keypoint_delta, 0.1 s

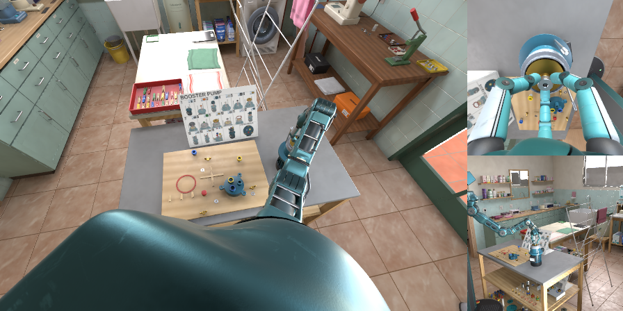R 293 617 482, 0 100 0, -31 0 -95, 20, tips 0 -18 152, 16 9 152, -17 10 152. Base. Head 34 57. Camera 866, 0 84 54, 100 0 0

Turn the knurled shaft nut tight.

R499500500492501506509501493t500499500i500500500m499500500 B500500500
